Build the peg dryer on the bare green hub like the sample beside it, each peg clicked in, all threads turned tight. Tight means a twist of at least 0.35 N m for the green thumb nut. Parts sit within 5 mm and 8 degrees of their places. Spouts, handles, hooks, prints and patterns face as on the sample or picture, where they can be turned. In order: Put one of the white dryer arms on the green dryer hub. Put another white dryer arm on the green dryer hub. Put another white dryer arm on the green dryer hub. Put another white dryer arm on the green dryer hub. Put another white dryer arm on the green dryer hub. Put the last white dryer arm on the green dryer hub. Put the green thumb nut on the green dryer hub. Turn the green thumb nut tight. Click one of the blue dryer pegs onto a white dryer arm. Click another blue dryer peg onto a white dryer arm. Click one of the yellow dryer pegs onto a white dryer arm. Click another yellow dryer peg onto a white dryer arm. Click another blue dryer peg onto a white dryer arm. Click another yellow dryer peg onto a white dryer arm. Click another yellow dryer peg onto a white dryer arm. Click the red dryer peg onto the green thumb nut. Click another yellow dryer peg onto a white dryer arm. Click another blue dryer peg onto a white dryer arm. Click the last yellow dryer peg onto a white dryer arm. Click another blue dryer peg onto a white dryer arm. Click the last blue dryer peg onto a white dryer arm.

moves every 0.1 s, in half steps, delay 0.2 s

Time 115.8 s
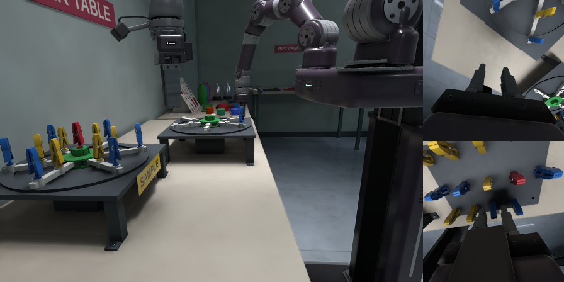C516 R539564565501600499509501600034e556446535 L479519382500600500472500596037e540429382

hold
R500498498500500500466
hold
R501498498
hold
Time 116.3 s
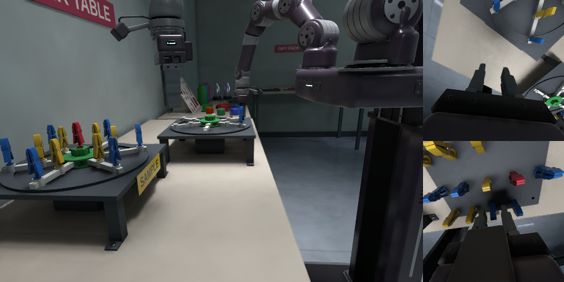C516 R539565565501600499509501600018e556446535 L479519382500600500472500596037e540429382

hold
hold
R501492498
R501484498
R501464496
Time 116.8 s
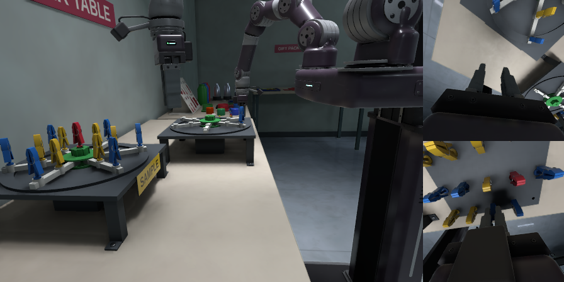C516 R539564565501600499509501600011e556446535 L479519382500600500472500596037e540429382

R501438494
R496422482
R491418469
R484430450
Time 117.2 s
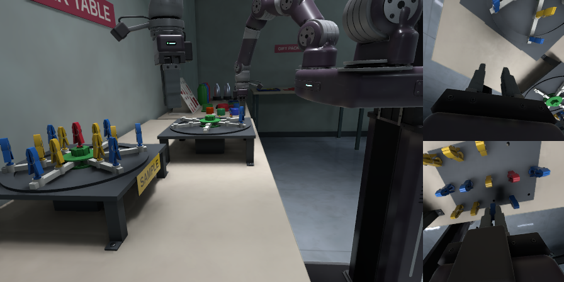C516 R538553564500600500509500600011e558437531 L479519382500600500472500596037e540429382

R475446428498500500500
R468462409
R464472398
R462478392
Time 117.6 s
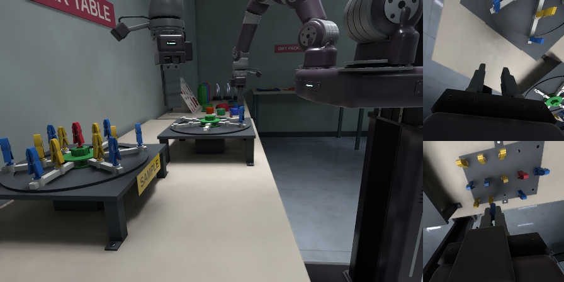C516 R533541551500600500509500600011e558426519 L479519382501600500472500596037e540429383

R462480390
R462480390
R462480390
R462482390496502501500
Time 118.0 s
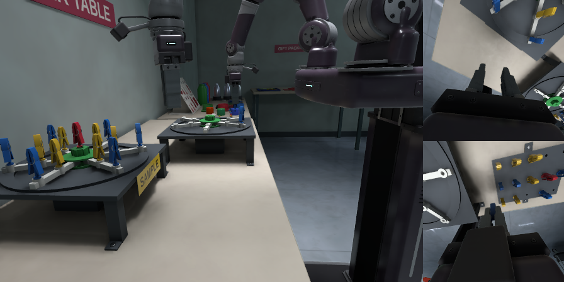C516 R525537529501600500509500600011e554420505 L479519382500600500472500596037e540429383

R460482390
R460480390
R462480390
R460480390
